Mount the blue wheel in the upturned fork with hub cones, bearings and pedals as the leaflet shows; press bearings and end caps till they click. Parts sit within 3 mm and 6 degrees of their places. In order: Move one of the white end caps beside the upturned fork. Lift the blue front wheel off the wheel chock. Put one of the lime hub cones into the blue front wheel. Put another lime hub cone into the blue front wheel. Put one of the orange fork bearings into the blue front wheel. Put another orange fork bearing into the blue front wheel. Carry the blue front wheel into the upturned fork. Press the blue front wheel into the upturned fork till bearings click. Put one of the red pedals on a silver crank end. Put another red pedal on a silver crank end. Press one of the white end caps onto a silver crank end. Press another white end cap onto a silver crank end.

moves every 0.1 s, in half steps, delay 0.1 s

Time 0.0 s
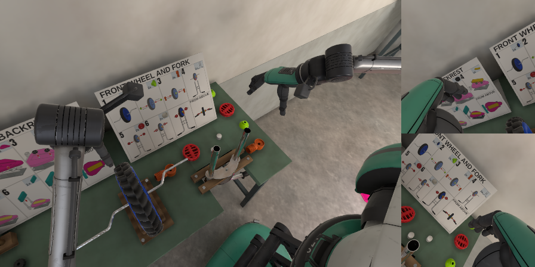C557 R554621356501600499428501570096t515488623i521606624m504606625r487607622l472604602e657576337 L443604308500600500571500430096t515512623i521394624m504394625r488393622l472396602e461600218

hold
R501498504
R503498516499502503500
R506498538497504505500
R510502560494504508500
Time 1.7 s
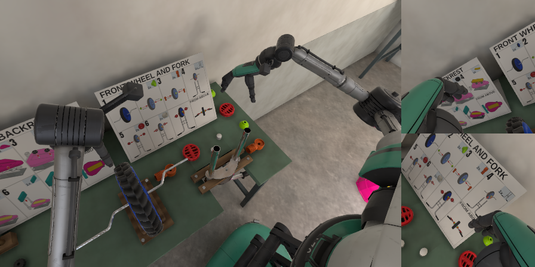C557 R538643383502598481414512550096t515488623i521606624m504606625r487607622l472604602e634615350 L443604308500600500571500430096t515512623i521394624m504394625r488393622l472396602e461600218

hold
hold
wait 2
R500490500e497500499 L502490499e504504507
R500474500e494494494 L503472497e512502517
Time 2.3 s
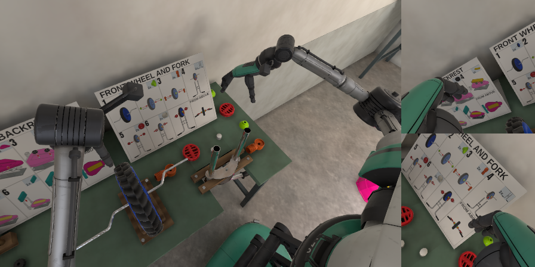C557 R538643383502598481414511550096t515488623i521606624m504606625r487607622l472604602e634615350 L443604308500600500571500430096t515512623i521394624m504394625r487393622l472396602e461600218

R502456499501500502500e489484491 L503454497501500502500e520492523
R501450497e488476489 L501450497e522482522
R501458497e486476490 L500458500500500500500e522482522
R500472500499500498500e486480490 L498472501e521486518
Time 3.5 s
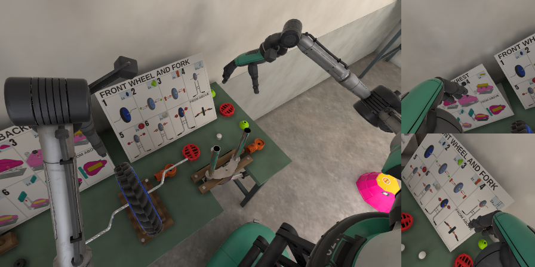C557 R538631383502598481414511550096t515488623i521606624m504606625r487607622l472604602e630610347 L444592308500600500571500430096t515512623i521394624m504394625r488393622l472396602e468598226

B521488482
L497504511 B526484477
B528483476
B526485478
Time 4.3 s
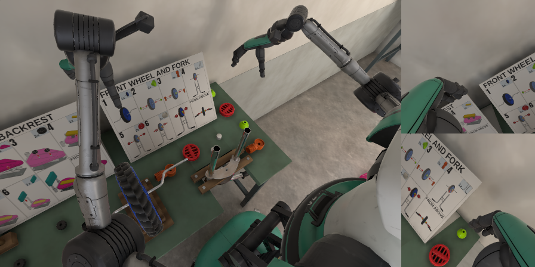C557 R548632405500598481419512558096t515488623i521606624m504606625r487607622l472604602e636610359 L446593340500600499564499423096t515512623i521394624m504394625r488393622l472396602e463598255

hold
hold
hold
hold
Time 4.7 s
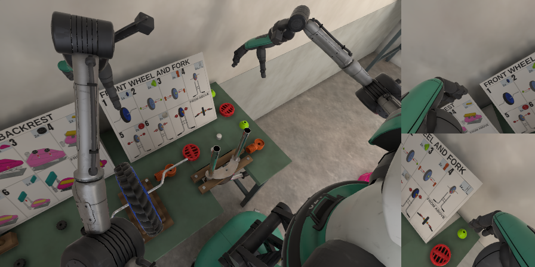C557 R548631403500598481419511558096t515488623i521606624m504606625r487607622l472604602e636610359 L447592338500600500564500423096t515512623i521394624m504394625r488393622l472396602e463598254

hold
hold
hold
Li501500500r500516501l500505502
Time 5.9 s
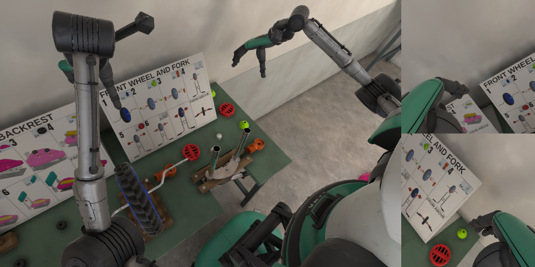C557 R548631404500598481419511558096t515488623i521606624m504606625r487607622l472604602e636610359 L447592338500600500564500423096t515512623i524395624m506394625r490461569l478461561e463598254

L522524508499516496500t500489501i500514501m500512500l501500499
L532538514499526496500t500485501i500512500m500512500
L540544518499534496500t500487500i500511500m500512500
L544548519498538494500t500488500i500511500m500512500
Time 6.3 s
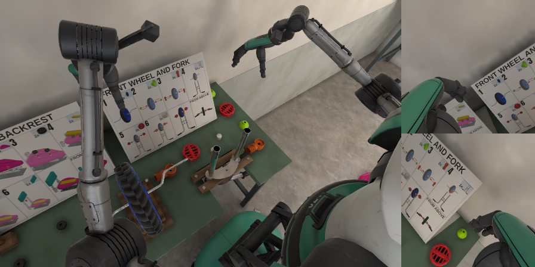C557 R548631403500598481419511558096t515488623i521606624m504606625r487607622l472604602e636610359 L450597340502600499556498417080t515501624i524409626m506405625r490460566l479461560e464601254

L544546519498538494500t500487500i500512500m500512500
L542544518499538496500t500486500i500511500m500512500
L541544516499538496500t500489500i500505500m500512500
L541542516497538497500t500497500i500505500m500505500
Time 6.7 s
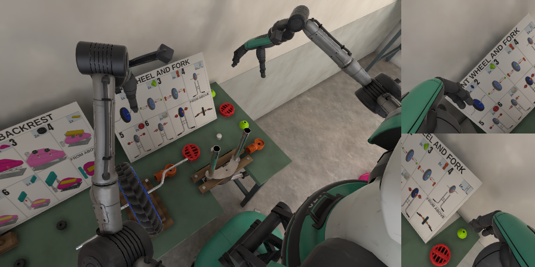C557 R548631404500598481419511558096t515488623i521606624m504606625r487607622l472604602e636610359 L460607344505600497530495405050t515486624i524422626m506419625r490460566l479461560e466607254

L541542516497538499500t500498500m500505500
L541542516499538498500m500501500
L541542514499536498500t501485497i499508498m500508498r500500498l500499498
L541542514499536498500t500498500i500501500m500501500r500500499l500499500
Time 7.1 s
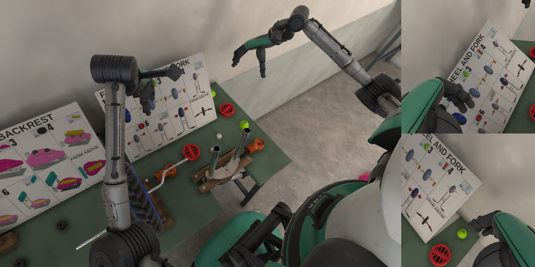C557 R548631404500598481419511558096t515488623i521606624m504606625r487607622l472604602e636610359 L470617348505600494499494400038t515480624i524427626m506427625r490460566l479461560e469612256

L541542514499538498500i500499500
L541542514499538498500r500500501l500500501
L541544514500538500500
L542546511500538500500
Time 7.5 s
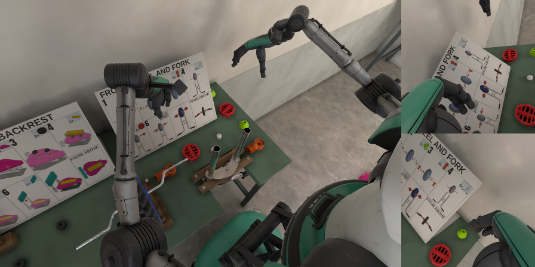C557 R548631404500598481419511558096t515488623i521606624m504606625r487607622l472604602e636610359 L477625351504600492475493403035t515478624i524428625m506428625r490460566l479460559e471614258

L542544511500538500500
L542544511500538500500
L544546511500538500500
L543550509500536500500
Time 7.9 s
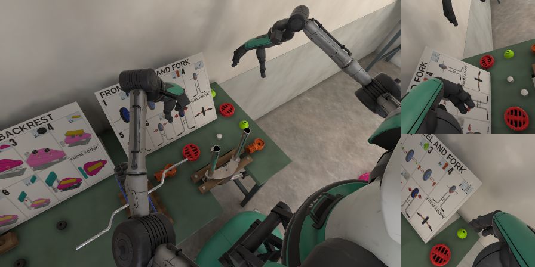C557 R548631404500598481419511558096t515488623i521606624m504606625r487607622l472604602e636610359 L486635353501600491449493414036t515479624i524427625m506428625r490460566l478460560e475616262

L542550507502536499500
L542552507502538499500
L542552507502538499500
L546554506502538499500
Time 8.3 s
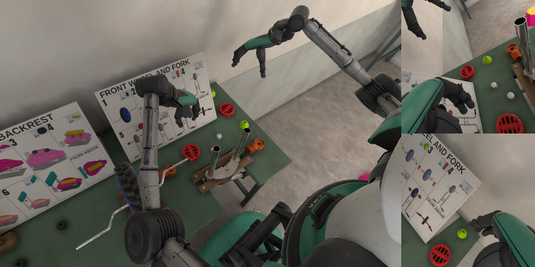C557 R548631404500598481419511558096t515488623i521606624m504606625r487607622l472604602e636610359 L495646355499600491428493431036t515479624i524427625m506428625r490460566l478460560e480619266

L546556506502538499500
L545558502504538499500
L546560499504536499500
L548564499504536499500
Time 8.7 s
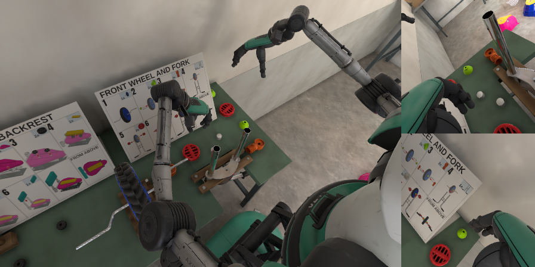C557 R548631404500598481419511558096t515488623i521606624m504606625r487607622l472604602e636610359 L504658357497600494411494454036t515479624i524427625m506428625r490460566l478460560e485621270

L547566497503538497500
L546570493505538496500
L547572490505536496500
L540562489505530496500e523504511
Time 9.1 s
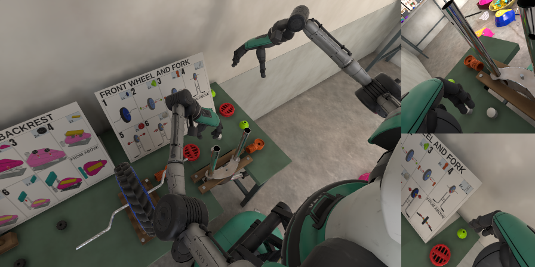C557 R548631404500598481419511558096t515488623i521606624m504606625r487607622l472604602e636610359 L514672356498600497402497480036t515479624i524427625m506428625r490460566l478460560e493623274

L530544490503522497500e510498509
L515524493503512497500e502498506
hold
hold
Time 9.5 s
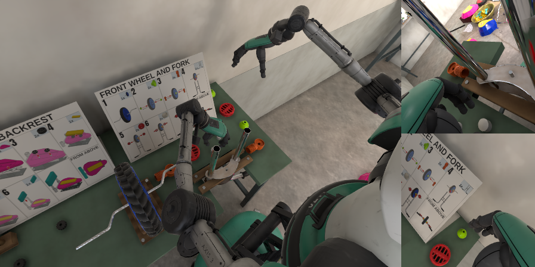C557 R548631404500598481419511558096t515488623i521606624m504606625r487607622l472604602e636611359 L521682355500600500400500497036t515479624i524427625m506428625r490460566l478460560e496623276

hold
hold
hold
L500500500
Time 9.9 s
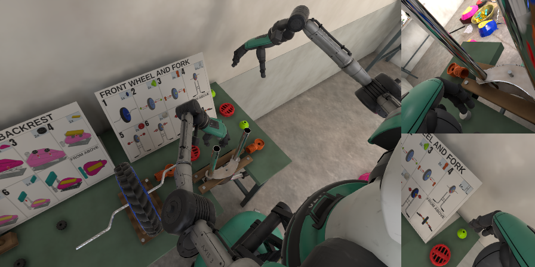C557 R548631404500598481419511558096t515488623i521606624m504606625r487607622l472604602e636610359 L521682355500600500400500497036t515479624i524427625m506428625r490460566l478460560e496623276

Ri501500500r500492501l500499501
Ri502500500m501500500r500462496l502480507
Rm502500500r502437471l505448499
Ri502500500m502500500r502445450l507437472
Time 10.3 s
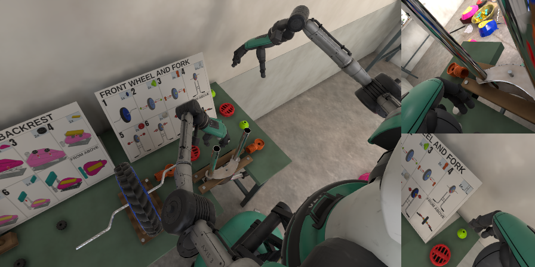C557 R548631404500598481419511558096t515488623i522605624m504606625r487583622l473593607e636610359 L521682355500600500400500497036t515479624i524427625m506428625r490460566l478460560e496623276

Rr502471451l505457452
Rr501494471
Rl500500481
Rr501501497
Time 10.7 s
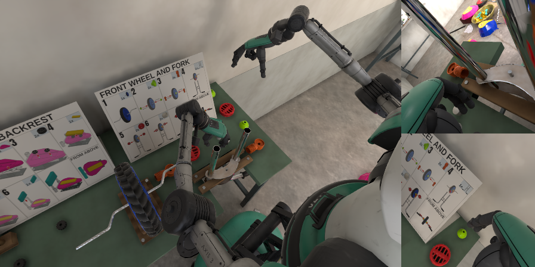C557 R548631404500598481419511558096t515488623i524605624m506606625r489540570l478538565e636610359 L521682355500600500400500497036t515479624i524427625m506428625r490460566l478460560e496623276

R498506494500496500500t500505501i500492501m500494500l501500498 L492488496498498501500
R492518484503486501500t500511501i500486501m500489500r500501499 L480466492497496503500
R486530471503476503500t500511501i500486501m500488500 L465442484497494503500
R483540461505470503500t500513500i500489500m500488500 L453426478495492504500
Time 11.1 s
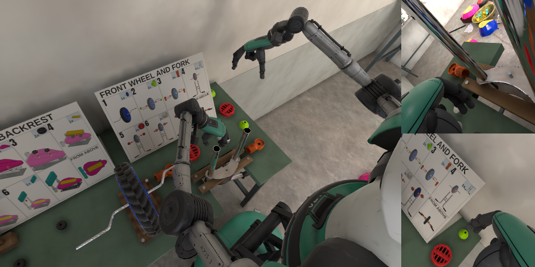C557 R547634401501598482415510552086t515495624i524595626m506599625r490541566l479539560e637612358 L518678353499600499400499495036t515479624i524427625m506428625r490460566l478460560e492623273

R479544456505466503500t500512500i500489500m500488500 L446418470495490504500
R478544453505464503500t500513500i500489500m500488500 L445416462495488504500
R477544451505464503500t500513500i500489500m500488500 L447420455497488503500
R477544451505464503500t500512500i500490500m500488500 L447422450499486503500
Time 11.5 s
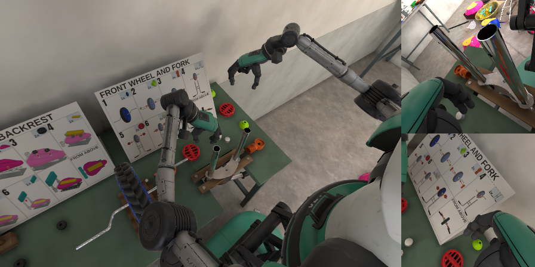C557 R544642393502599485406507533061t515508624i524583626m506586625r490541566l479539560e637615356 L509663348497600496401496489036t515479624i524427625m506428625r490460566l478460560e484621268

R477546451503464503500t500509500i500495500m500495500 L446424446501486502500
R476548449504464505500t500502500i500496500m500495500 L445428443501484502500e451486443
R476550447506464504500t500502500m500497500 L445434438501484502500
R478554446505464503500t500503499i500496499m500497499l500500499 L446436434503484501500
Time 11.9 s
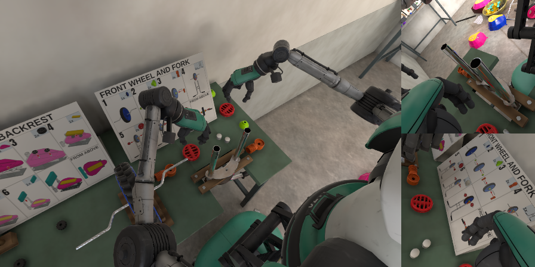C557 R538653382503599490400503504040t515519624i524573626m506575625r490541566l479539560e636620354 L496645335495600497403494476036t515479624i524427625m506428625r490460566l478460560e471619253

R478556446505464503500t501516497i499491498m500492498r500500498l500500498 L447440429504484501500
R479558450505464503500t500501500i500499500m500499500r500499500l500500499 L444446426506482500500
R478558455506464504500t501509498i499496499m500495499r500500498l500500499 L445450424506482500500
R482560458506464504500t499493502i500505501m500503501r500500501l500500501 L444452422506482500500
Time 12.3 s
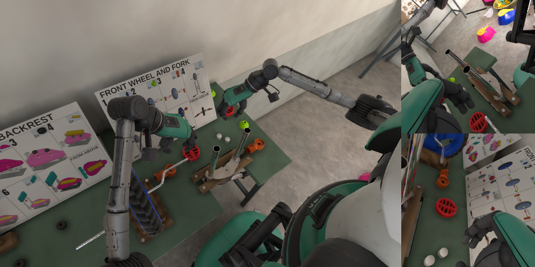C557 R534665371503600495403502477027t516527623i523568625m506570624r490540565l479539559e632626351 L485633319494600501407495464036t515479624i524427625m506428625r490460566l478460560e464617236

R485560463505464503500 L444456420509484501500
R489560472505464503500 L445460417509484501500
R492552482503470503500t500497500 L446462415511484501500
R496538489503476503500 L445464413511484501500
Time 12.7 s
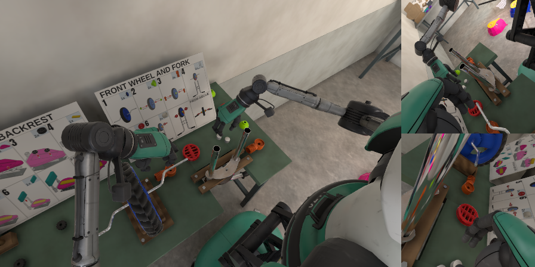C557 R531676364501600499411501455034t515522625i523572625m506572625r490540566l479539560e629629350 L475625304493600506411496454036t515479624i524427625m506428625r490460566l478460560e462614221

R499522496503486501500 L451468424511488501500
L464476443509490501500
R500502500500498500500 L480488467
L491496486
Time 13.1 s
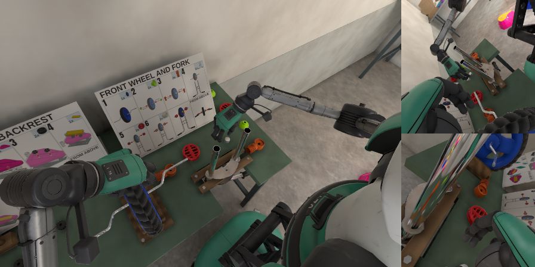C557 R530682363500600500417500445036t515521624i523572625m506572625r490540566l479539560e626631349 L465618289491599514416500445036t515479624i524427625m506428625r490460566l478460560e463608201

hold
hold
hold
R504498501500492500500
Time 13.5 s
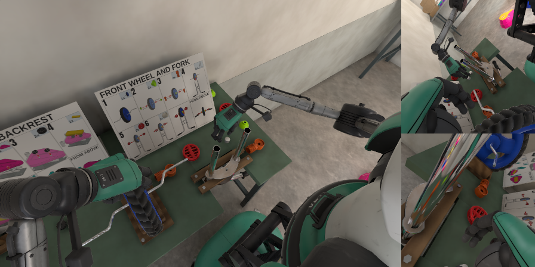C557 R530682363500600500417500444036t515521624i523572625m506572625r490540566l479539560e626631349 L464617287491599514417500445036t515479624i524427625m506428625r490460566l478460560e464607199

R508496504500484500500
R511494507500474500500
R513492508500468500500
R515490508500466500500
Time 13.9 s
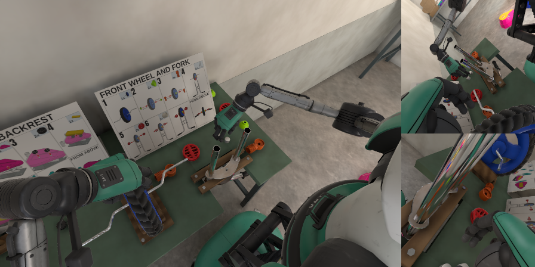C557 R532682363500600500424500436036t515521624i523572625m506572625r490540566l479539560e625630350 L464617287491599514417500445036t515479624i524427625m506428625r490460566l478460560e464607199

R515490508500466500500
R515496508500466500500
R513502508499466498500
R508506504499472498500
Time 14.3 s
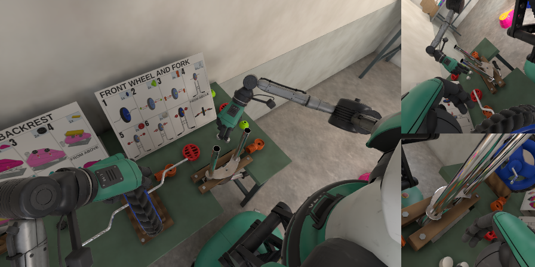C557 R535680365499600500442500418036t515521624i523572625m506572625r490540566l479539560e621628352 L464617287491599514417500445036t515479624i524427625m506428625r490460566l478460560e464607199

R503508501500482500500
R503506501500492500500
hold
hold
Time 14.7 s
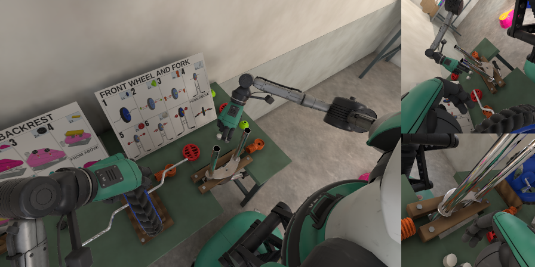C557 R536682366500600500455499411036t515521624i523572625m506572625r490540566l479539560e618628353 L464617287491599514417500445036t515479624i524427625m506428625r490460566l478460560e464607199

hold
R500512500
R500524500502498499500
R500532500
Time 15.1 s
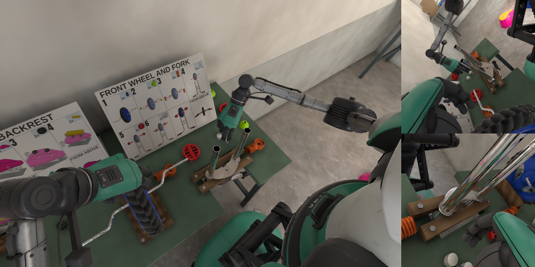C557 R536683366500600500455500411036t515521624i523572625m506572625r490540566l479539560e618628353 L464617287491599514417500445036t515479624i524427625m506428625r490460566l478460560e464607199

R500536500
R502538499
R502532499
R500524500
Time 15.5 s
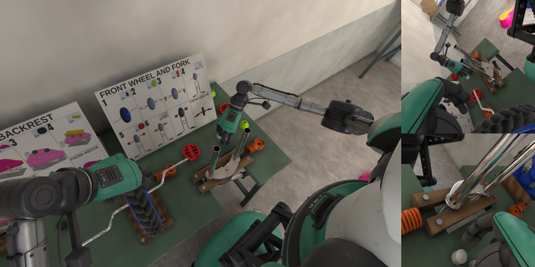C557 R536691366500600500456500410036t515521624i523572625m506572625r490540566l479539560e616630351 L464617287491599514417500445036t515479624i524427625m506428625r490460566l478460560e464607199

R500516500
R500508500
hold
hold
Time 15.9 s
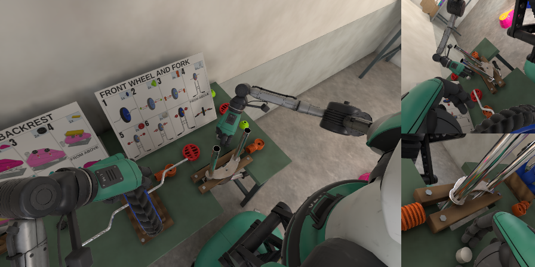C557 R536694366500600500456500410036t515521624i523572625m506572625r490540566l479539560e615631351 L464617287491599514417500445036t515479624i524427625m506428625r490460566l478460560e464607199

hold
R500500500499500498500t500505500i500495500m500495500
hold
Rt500505500i500495500
Rt500504500i500495500m500495500
Rt500504500i500495500
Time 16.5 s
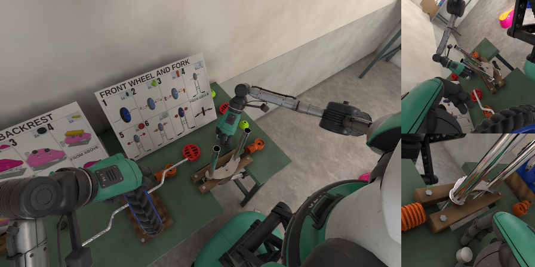C557 R536694366501600500456500410026t515526624i523567625m506568625r490540566l479539560e615631351 L464617287491599514417500445036t515479624i524427625m506428625r490460566l478460560e464607199

Ri500495500m500495500
Rt500504500i500495500m500495500
Rt500504500i500495500m500495500
Rt500499500i500495500m501500500
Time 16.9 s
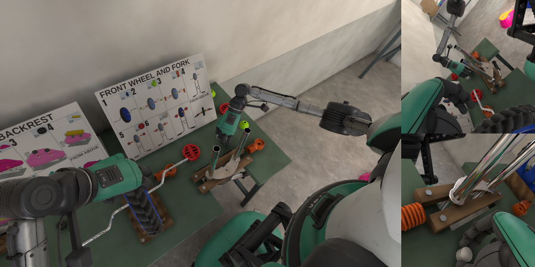C557 R536694366501600500456500410018t515529624i523561626m506563625r490540566l479539560e615631351 L464617287491599514417500445036t515479624i524427625m506428625r490460566l478460560e464607199

Rt500501500i500499500m500499500
R500496500t501510497i500496498m500496498r500500499l500500499
R500484500t502519494i499494497m499492496r500500497l501500497
R497468499t501517495m500492497
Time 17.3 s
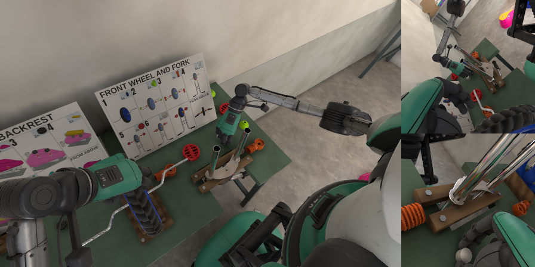C557 R536694366501600500456500410016t515529625i524559626m506562626r490540566l478539560e615631351 L464617287491599514417500445036t515479624i524427625m506428625r490460566l478460560e464607199

R483450493499502498500i499493498r500500497
R466438486499504496500t501514496r500500497l501500497
R446432476498506494500
R436430467499510492500m499492496r500500497
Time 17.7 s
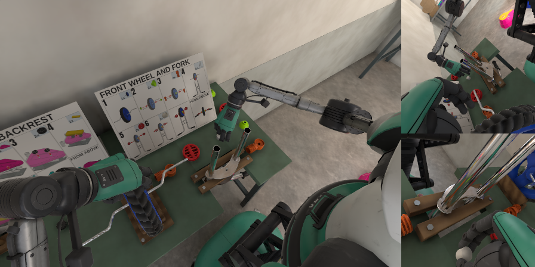C557 R533684365502600500454501411013t516532624i524559625m507561626r490540562l479539556e614629352 L464617287491599514417500445036t515479624i524427625m506428625r490460566l478460560e464607199

R431428458497514492500r500500497l500500498e457486510
R434428455498516494500 Le500494494
R439430449498518494500
R441430444499520496500i498493497r500501498l500501498
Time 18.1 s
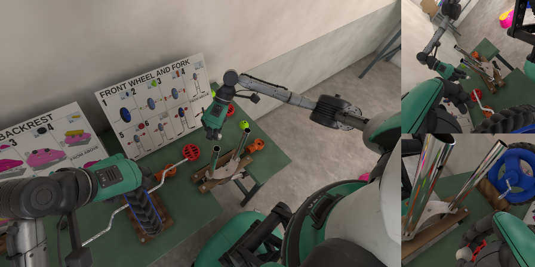C557 R519669356507600499446503416013t516532624i524559625m506561625r490540559l479539553e604626354 L464617287491599514417500445036t515479624i524427625m506428625r490460566l478460560e464606198

R445434438497522497500
R448438433497524499500
R450444426499528498500t501515495m500492497r499501499l500501499
R454450420499530498500
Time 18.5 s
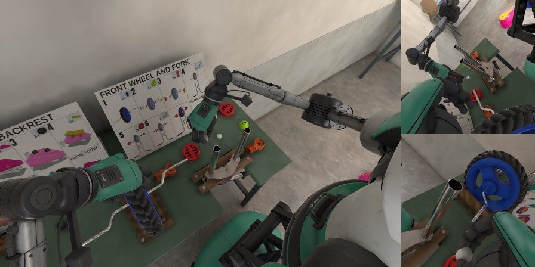C557 R508655343510599496434504425013t515532624i524558625m506561625r491541557l479540552e597625353 L464617287491599514417500445036t515479624i524427625m506428625r490460566l478460560e464606198

R464462413497534499500r499501499
R471478408498536501500i498492498r500502499l500501500
R483498406500536500500
R493516410501536502500t501518494i498490497m500490496
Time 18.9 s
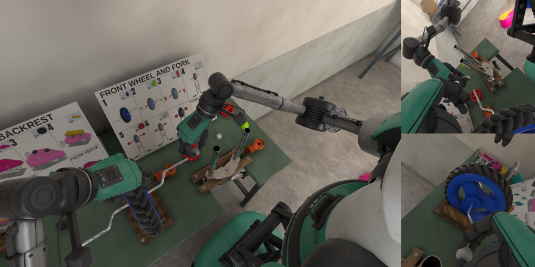C557 R500647322510599493416505446013t516532624i524559625m506561625r490542556l478541551e592628349 L464617287491599514417500445036t515479624i524427625m506428625r490460566l478460560e464606198

R503538415501536504500t501520493i498489496m500489495
R511558420503536503500
R514574430503532503500i498490496
R516584442503528503500
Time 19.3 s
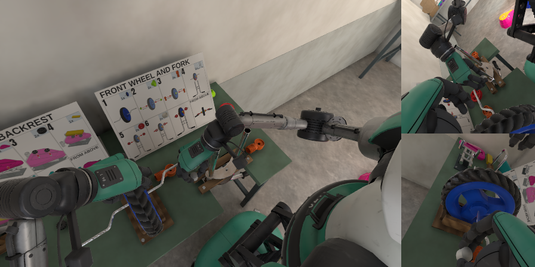C557 R500654307506600493406504467012t515532624i524558625m506561625r490543556l478542551e595634344 L464617287491599514417500445036t515479624i524427625m506428625r490460566l478460560e464606198

R517594456505524503500
R514600468508520504500
R509604482508518504500
R502600493508514504500
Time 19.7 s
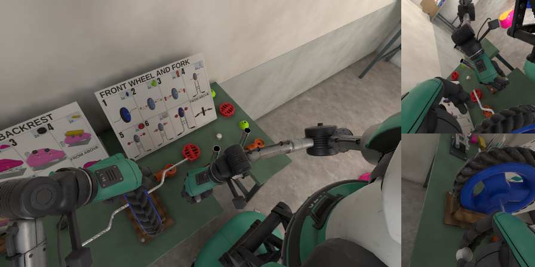C557 R503674297503600495401502486012t515532624i523558625m507561625r490543556l478542551e603643336 L464617287491599514417500445036t515479624i524427625m506428625r490460566l478460560e464606198

R496580501508508504500
R494556506505504503500
R496528506503502501500
R499508503t502517495i499492497m499491496
